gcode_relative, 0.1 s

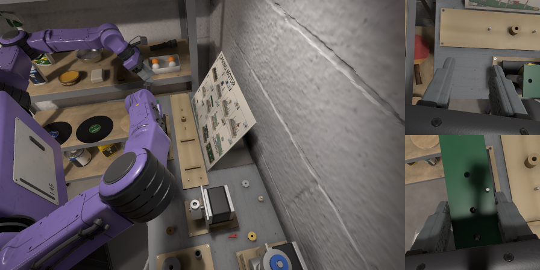R 452 153 135, 16 49 -85, 95 -31 0, 56. L 524 345 188, 45 -22 -87, -43 -90 0, 44. Base. Camera 374 -417 721, 29 54 -79, 87 -49 -2

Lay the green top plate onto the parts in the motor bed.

T1 G91 G1 X0.0 Y0.0 Z0.0 A0.0 B0.0 C0.0 S47.2
